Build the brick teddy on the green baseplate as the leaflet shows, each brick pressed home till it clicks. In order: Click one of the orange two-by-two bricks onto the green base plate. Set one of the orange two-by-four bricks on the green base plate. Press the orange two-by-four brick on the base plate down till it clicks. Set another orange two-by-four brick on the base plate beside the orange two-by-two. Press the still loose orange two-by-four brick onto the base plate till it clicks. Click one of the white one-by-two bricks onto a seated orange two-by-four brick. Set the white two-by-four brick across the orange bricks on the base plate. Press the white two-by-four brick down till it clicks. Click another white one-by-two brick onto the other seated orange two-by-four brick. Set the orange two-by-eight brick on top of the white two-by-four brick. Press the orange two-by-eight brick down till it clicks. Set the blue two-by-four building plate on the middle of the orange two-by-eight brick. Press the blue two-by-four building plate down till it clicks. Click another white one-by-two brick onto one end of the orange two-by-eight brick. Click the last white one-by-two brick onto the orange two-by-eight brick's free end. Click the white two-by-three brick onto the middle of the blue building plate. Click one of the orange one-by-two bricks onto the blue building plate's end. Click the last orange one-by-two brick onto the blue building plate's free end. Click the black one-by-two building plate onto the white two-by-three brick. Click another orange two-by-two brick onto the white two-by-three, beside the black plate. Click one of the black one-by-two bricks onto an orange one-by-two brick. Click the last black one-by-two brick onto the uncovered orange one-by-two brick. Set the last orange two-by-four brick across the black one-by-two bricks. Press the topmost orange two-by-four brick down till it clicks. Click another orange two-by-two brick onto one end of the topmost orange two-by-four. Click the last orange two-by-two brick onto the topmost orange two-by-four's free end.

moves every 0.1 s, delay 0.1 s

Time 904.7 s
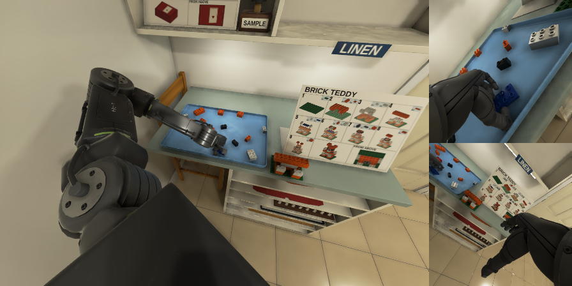C549 R595561243500600500534500594081t513490603i518589604m503590605r489590602l476588586e601537149 L507634355500600500449500414026t513487590i513433591m505464562r492466556l482467550e431549337 E543549

hold
Lt501497500i501505500
Lt500498500i500505500
Lt500498500i500505500
Lt500498500i500505500
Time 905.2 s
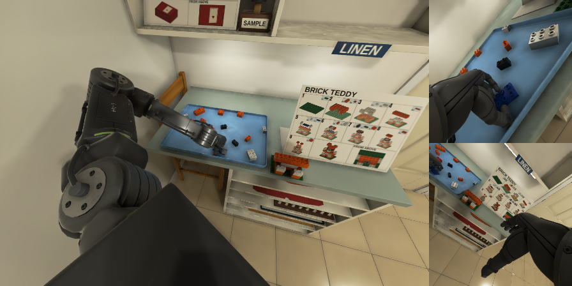C549 R595561243500600500534500594081t513490603i518589604m503590605r489590602l476588586e601537149 L507634355500600500449500414019t514483590i514441591m505464562r492466556l482467550e431549337 E543549

Lt500501500i500501500l500500499
L499501499t500498499i501503498m501500498r500500498l500500498
Lt500497499m501500497
Lt500495499i500505499r500500497l501500498
L500501500i500505499m500500497l501500498
L500501500t500497499r500500498
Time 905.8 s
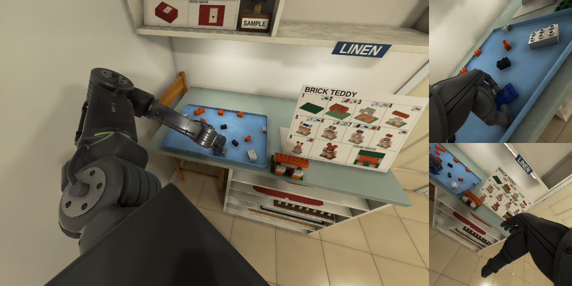C549 R595561243500600500534500594081t513490603i518589604m503590605r489590602l476588586e601537149 L507634355500600500449500414017t514482590i514442591m506464559r492466554l482467548e431549337 E543549

Lm500500497r500500498l500500498
hold
Lm500500498r500500498l500500498
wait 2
L500499500m500499499r500499499l500499499
L500495500
L499492500
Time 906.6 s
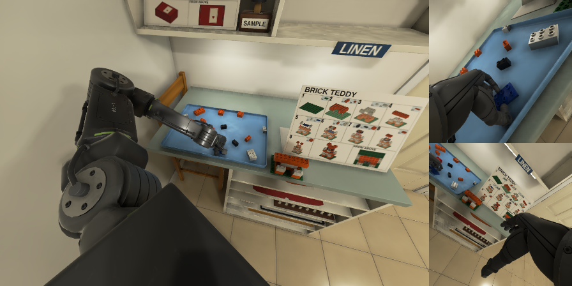C549 R595561243500600500534500594081t513490603i518589604m503590605r489590602l476588586e601537150 L507634355500600500449500414017t514482591i514442592m506463554r492466549l482466544e431549337 E543549

L499489499r499499499l500499499
L499488499
L500487499
L501481499
L503472498
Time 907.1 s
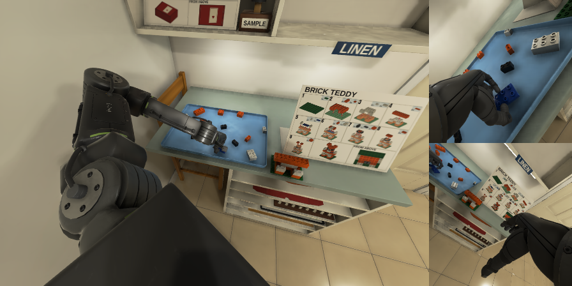C549 R595561243500600500534500594081t513490603i518589604m503590605r489590602l476588586e601537149 L507629355500600500449500414017t514481591i514442592m506463554r491465548l482465543e428549336 E543549

L513462495500498500500
L529458490500497500500
L545462485500495500500
L558471481500494500500
L565481478500493500500
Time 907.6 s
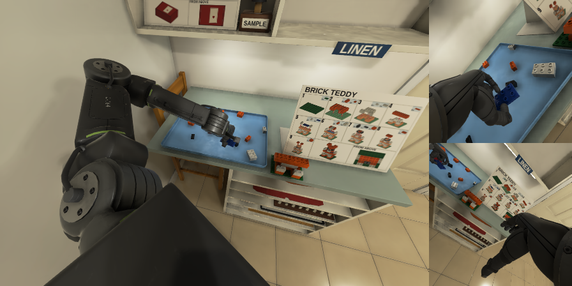C549 R595561243500600500534500594081t513490603i518589604m503590605r489590602l476588586e601537149 L517614352500600500453500412017t514481591i514442592m506463554r491465548l482465543e433544338 E543549

L568486477500493500500
L568489476500493499500
L568490476500493499500
L568492476500493499500
L568494476500493499500
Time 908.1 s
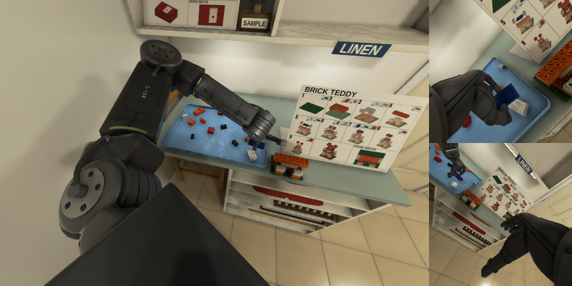C549 R595561243500600500534500594081t513490603i518589604m503590605r489590602l476588586e600537149 L545609343499600500462500407017t514481591i514442592m506463554r491465548l482465543e466536344 E543549

L568496476501494499500
L568498477501495499500
L559503480501496499500
L543510485
L524512492500499499500
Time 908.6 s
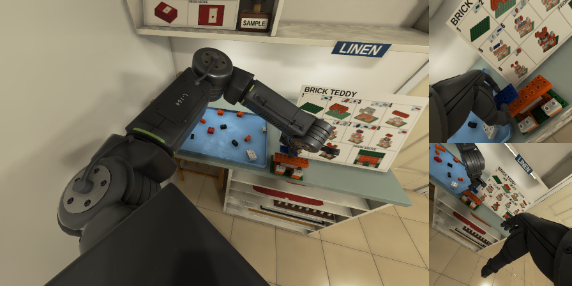C549 R595561243500600500534500594081t513490603i518589604m503590605r489590602l476588586e600537149 L573609333499600500470500404017t514481591i514442592m506463554r491465548l482465543e496538337 E543549

L510509497
hold
hold
hold
hold
L498504502499500497500e496498502
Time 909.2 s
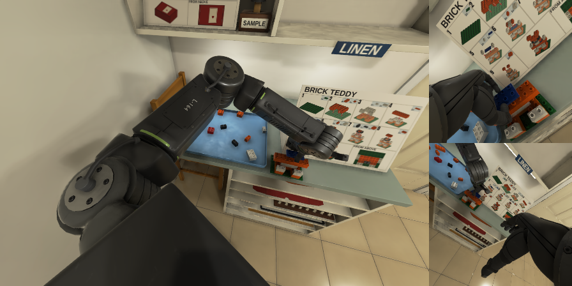C549 R595561243500600500534500594081t513490603i518589604m503590605r489590602l476588586e600537149 L578611332500600500471500404017t514481591i514442592m506463554r491465548l482465543e503542334 E543549

L497509502499501495500e495500503
L497512502499501495500e496498502
L497513500499501497500e500500500
L499511500e505499497
L499509500e504497497
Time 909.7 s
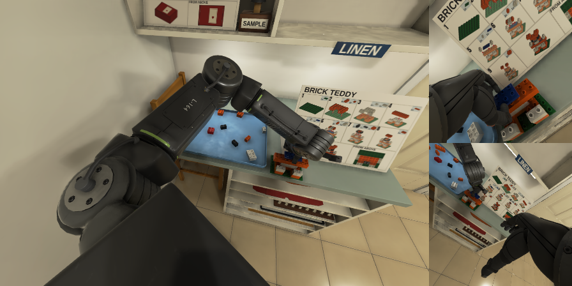C549 R595561243500600500534500594081t513490603i518589604m503590605r489590602l476588586e600537149 L577615332505600499470500405017t514481591i514442592m506463554r491465548l482465543e502542335 E543549

L499505500
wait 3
Lt500499499i501503499
Lt500499500i500501500
L498500500t500501500i500499500
L499499500t500502500i500498500
L499493500t499503500i499497500
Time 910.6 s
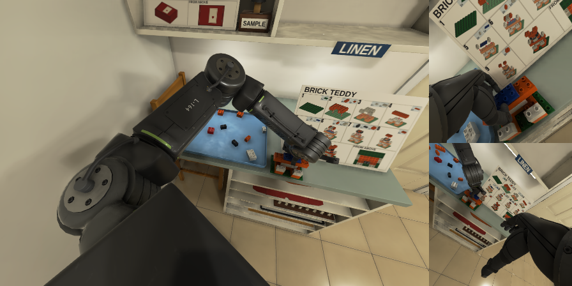C549 R595561243500600500534500594081t513490603i518589604m503590605r489590602l476588586e600537149 L577617332505600499470500405017t514482591i514441592m506463554r491465548l482465543e503541334 E543549

L499486500t499504500i499497500
L498481499i499496500m500501503r500500502l500501502e498484498
L498480500t500501500m500500505r500500503l501502503e500478495
L499486500i500498500m500500505r500500503l500501504e502480494
L499492500m500500505r500500503e502489496
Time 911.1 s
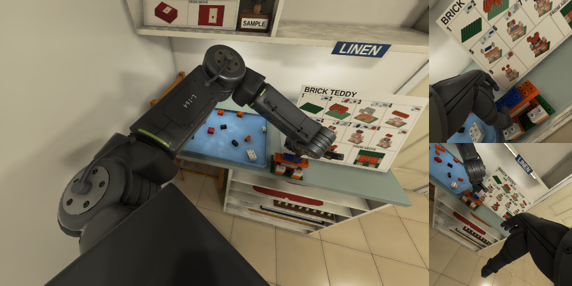C549 R595561243500600500534500594081t513490603i518589604m503590605r489590602l476588586e600537149 L577612332505600499470500405024t514486591i513436592m506463558r491465551l482467546e503536333 E543549

Ll500500503e501498499
Lr500500502l501501502
Ll501500502
hold
Lt500500501i500499501
Lt500504507i499494508
Lt500512512i498485512r500501501
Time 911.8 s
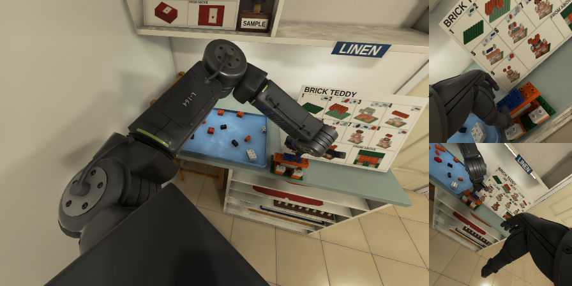C549 R595561243500600500534500594081t513490603i518589604m503590605r489590602l476588586e600537149 L577611332505600499470500405024t514485591i513435592m506464562r491465554l482467550e503534333 E543549

Lt500520511i499481510
Lt501520505i501486504
Lt500512501i502492500
Lt499505500i501497499
Lt498502499
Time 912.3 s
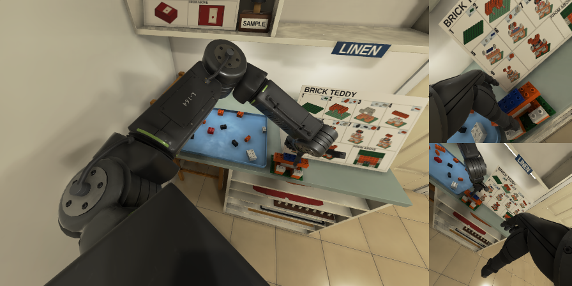C549 R595561243500600500534500594081t513490603i518589604m503590605r489590602l476588586e600537149 L577611332505600499470500405058t514509604i513413604m506464562r491466555l482467550e503534333 E543549

Lt499501500
hold
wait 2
L498500498t500494501i500506501
L498500496500500501500t500488501i500512501
L497500494t500485501i500516501
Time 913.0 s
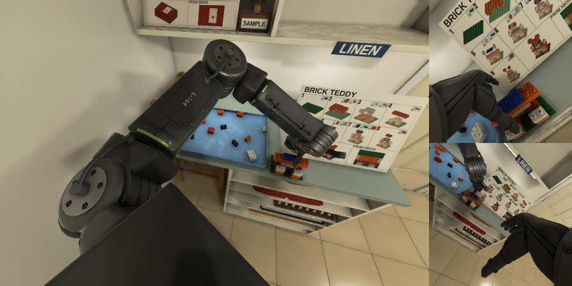C549 R595561243500600500534500594081t513490603i518589604m503590605r489590602l476588586e600537149 L577611332505600499470500405059t513509604i513413604m506464562r491466555l482467550e503534333 E543549

L497500493501500501500t500487500i500514500
L497500493501500501500t500489500i500507500
L497500493i500505500
L497499494500499501500t500496500i500505500e505497496
L497499493500499502500t501488499i501513499m500500499r500500499l500500498e506493494
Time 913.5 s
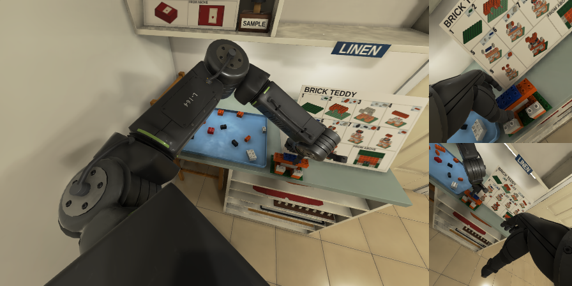C549 R595561243500600500534500594081t513490603i518589604m503590605r489590602l476588586e600537149 L577611329503600500470501405030t513490604i513431605m506464562r491466555l482467550e504534332 E543549

L497500493t500501500i500502500m500500501r500501500l500501500e506493494
L497500493t499502500i499497500
L497500494500500501500r500500501l500500501
L497500494t500501500
L498502495500500501500
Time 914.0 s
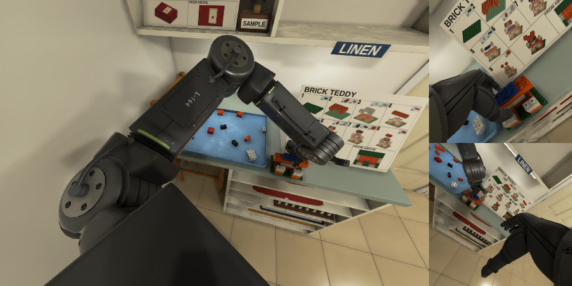C549 R595561243500600500534500594081t513490603i518589604m503590605r489590602l476588586e600537149 L576611327501600500471500404026t512488604i513435605m506464563r491466555l482468550e506532330 E543549

L498504497
L499506499
L499508500
L499508500
L498509500
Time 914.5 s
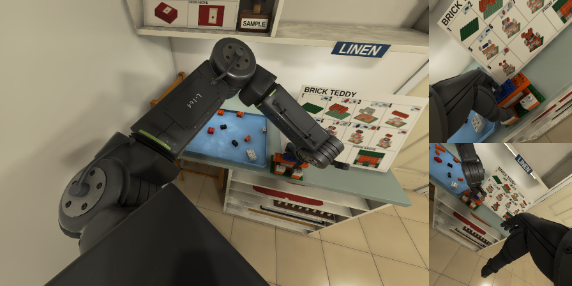C549 R595561243500600500534500594081t513490603i518589604m503590605r489590602l476588586e600537149 L575613326500600500471500404027t513488604i512434605m506464563r491466555l482467550e507533330 E543549

L498511500
L498513500i501499501
L498515501499500501500
L498516501
Li501499502
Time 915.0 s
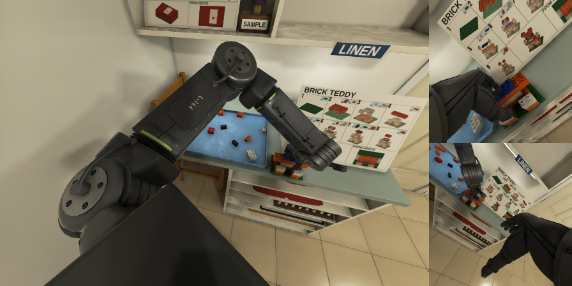C549 R595561243500600501534499594081t513490603i518589604m503590605r489590602l476588586e601537150 L576615326501600502471502404027t513488604i512434604m506464563r491466555l482467550e508534330 E543549

L498515500
hold
Li501498502
hold
hold
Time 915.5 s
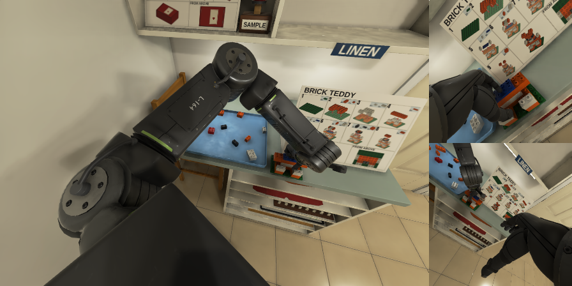C549 R595561244500600501534499594081t513490603i518589604m503590605r489590602l476588586e601537151 L577615327502600504471504404027t513488604i512434605m506464563r491466555l482467550e509535331 E543549

L498511501i502498501
L498506501
L498501501
L498497500
L499492499i501498500e498493499
L498487499e497487498
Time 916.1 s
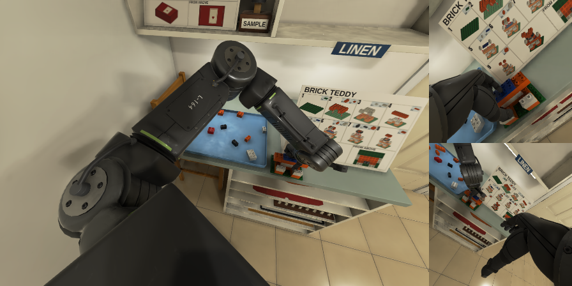C549 R595561243500600500534500594081t513490603i518589604m503590605r489590602l476588586e600537150 L576614326501600502471502404027t513488604i513434606m506464563r491466555l482467550e507534330 E543549

L494478502i499500499e494476496
L486472508e486472499
L472476521500498500500e472475508
L458484532500496500500e459483516
L447493540500493500500e451490520
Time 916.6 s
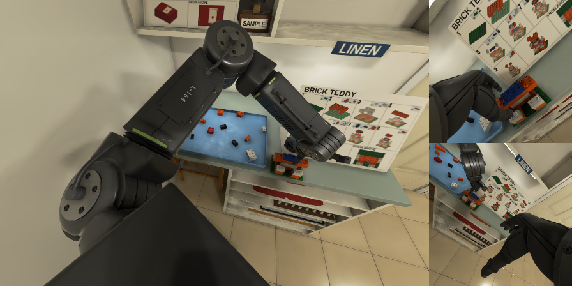C549 R595561243500600501534500594081t513490603i518589604m503590605r489590602l476588586e600537150 L572606328500600500471500404027t513488604i513433605m506464563r491466555l482467550e503525330 E543549

L443498543500491500500e448495520
L442501543500489500500
L442503543500488501500
L442505543500488501500
L442506543500487501500
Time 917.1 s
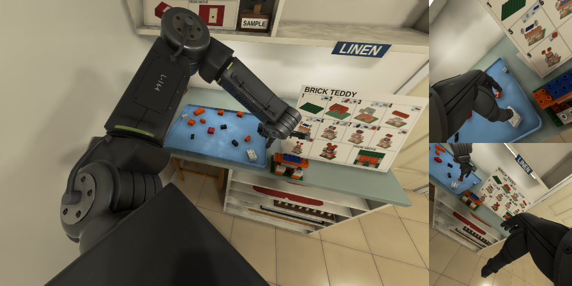C549 R595561243500600500534500594081t513490603i518589604m503590605r489590602l476588586e600537149 L549605345501600500483500401027t513488604i513433605m506464563r491466555l482467550e481523338 E543549

L442506543500487501500
L443505543500486500500
L443505542500486500500e453510501
L443506542501486500500e454513499
L443506542501486501500e452520498
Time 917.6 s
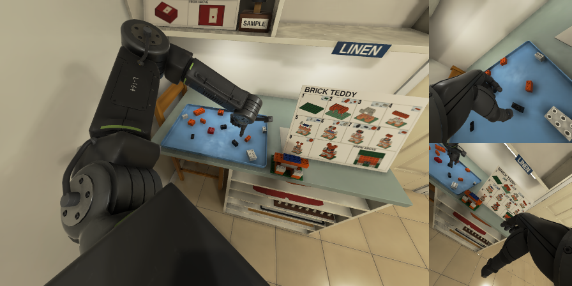C549 R595561243500600500534500594081t513490603i518589604m503590605r489590602l476588586e601537149 L526607363501600500502500400027t513488604i513433605m506464563r491466555l482467550e458528341 E543549

L443506543501485501500e452527497
L443506543500485501500e455529495
L443506543500486500500e460529493
L443506542500486500500e463528491
L443506542501487500500e470524491
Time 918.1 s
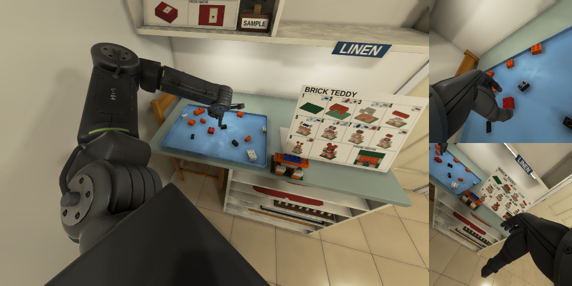C549 R595561243500600500534500594081t513490603i518589604m503590605r489590602l476588586e601537149 L502610382500600499523499403027t513488604i513433605m506464563r491466555l482467550e439538339 E543549

L443505542501487501500e475521491
L443505543501488501500
L443505543501488501500
L444505542501489500500
L444506542501492500500
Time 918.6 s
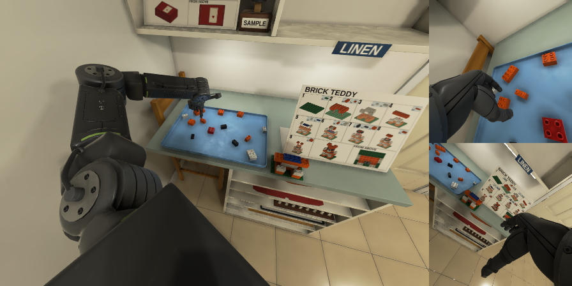C549 R595560243500600500534500594081t513490603i518589604m503590605r489590602l476588586e601537149 L478612400500600499540499409027t513488604i513433605m506464563r491466555l482467550e428546336 E543549

L447507540501495500500e496511499
L458511531
L473514520
L487512510
hold
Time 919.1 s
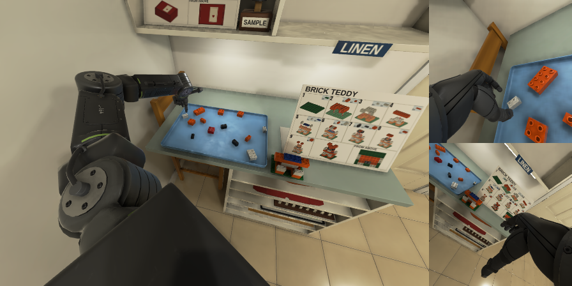C549 R595560243500600500534500594081t513490603i518589604m503590605r489590602l476588586e601536149 L458616415500600499548499412027t513488604i513433605m506464563r491466555l482467550e426550335 E543549

hold
hold
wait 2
L501499499
L502499498
hold
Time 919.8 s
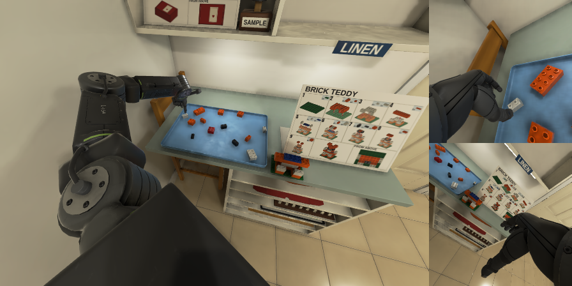C549 R595560243500600500534500594081t513490603i518589604m503590605r489590602l476588586e601536149 L457618416500600500547500412027t513488604i513433605m506464563r491466555l482467550e427550335 E543549

hold
hold
Lt500498500i500502500
L500503499t500495500i500505500
L500509499
L500514499t500496500i500505500
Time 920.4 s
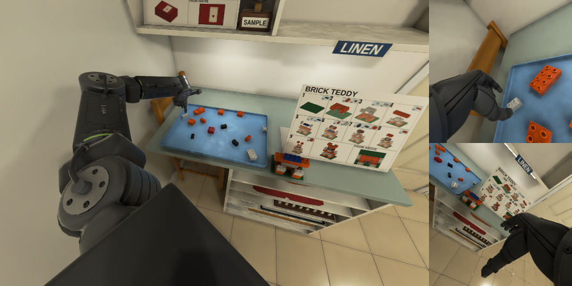C549 R595560243500600500534500594081t513490603i518589604m503590605r489590602l476588586e601536149 L457618416500600500547500412023t513485604i513436605m506464563r491466555l482467550e427550335 E543549

L500516499t500496500i500505500
L500519499t500493499i500508499m500500499r500500499l501500499
L500521499t500499500i500502500r501500500l501500500
L500517499t500496499i500505499
Lt500501500i500498500
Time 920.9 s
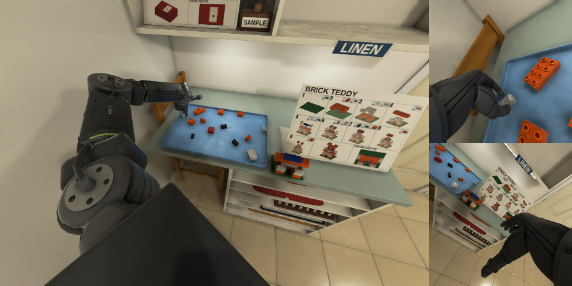C549 R595560243500600500534500594081t513490603i518589604m503590605r489590602l476588586e601536149 L458626416500600500547500412013t513479604i513443605m506464562r492466555l482467550e429552336 E543549

Lm500500501r499500500
Lr499500500
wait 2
L500500499t500496500i500504500
L500501499
Li500504500
Lt500497500i500504500
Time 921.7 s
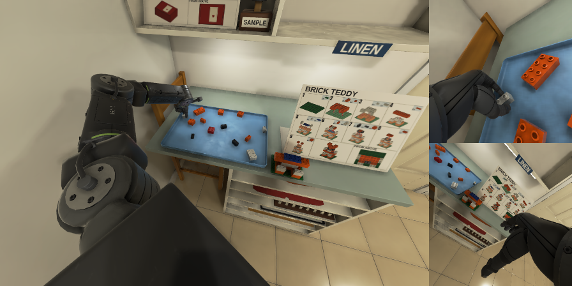C549 R595560243500600500534500594081t513490603i518589604m503590605r489590602l476588586e601536149 L458628416500600500547500412011t513477604i513444605m506464563r491466555l482467550e430552337 E543549

Li500504500
L499496499t500497500i500504500
L499486499i500504500
L501474498t500495499i501506498m500500499
L512463491500504500500t501483494i503517493m500500498r500500498l500500498
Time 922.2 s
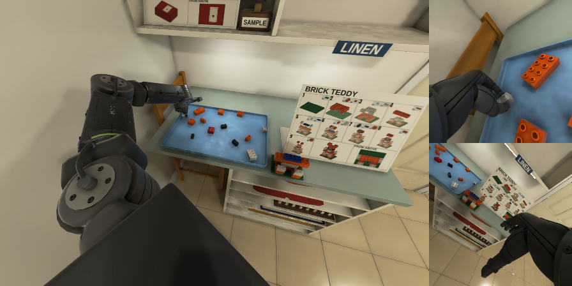C549 R595560243500600500534500594081t513490603i518589604m503590605r489590602l476588586e601536149 L457627416500600500547500412006t513474604i513448606m506464563r491466555l482467550e430552337 E543549

L525458482500509500500t503472487i505526486m500500497
L542465471500517500500t504470485i506527485m500500497r500500497
L553474464500523500500t504470486i506528485m500500497l501500498
L560485459500528500500t504471486m500500497r500500498
L562490458500531500500r500500498l501500498
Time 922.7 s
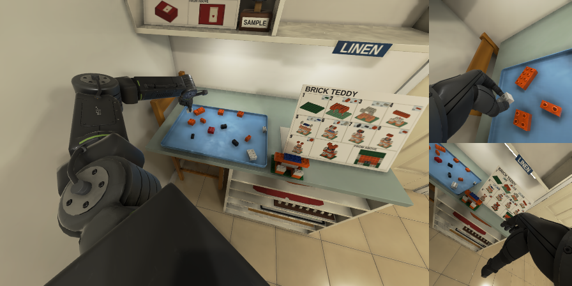C549 R595560243500600500534500594081t513490603i518589604m503590605r489590602l476588586e601536149 L469613408500600501533501406003t513472604i513451605m506463559r491466553l482467548e424550334 E543549

L563492457499534500500m500500497r500500498l500500498
L563493457499536500500e507495504
L564493457499537499500m500500497r500500498l500500498e510493506
L564494456499538499500e514493508
L564494456499539499500e519494510
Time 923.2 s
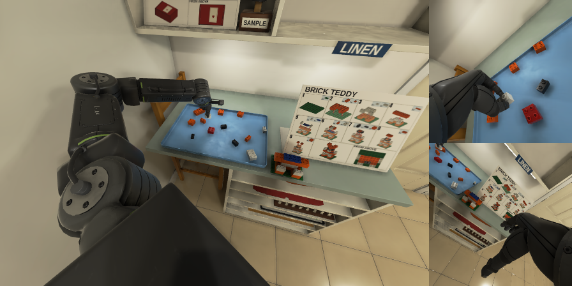C549 R595561243500600500534500594081t513490603i518589604m503590605r489590602l476588586e601537149 L495610391499600501486501401003t513472604i513450605m506463555r492466550l482467545e425549334 E543549

L564494456499540499500m500499499r500499499l500499499e522493511
L563494457499540499500
L563494457500540499500
L563493457500540499500
L564493456499540499500r500499499l500499499e540489513
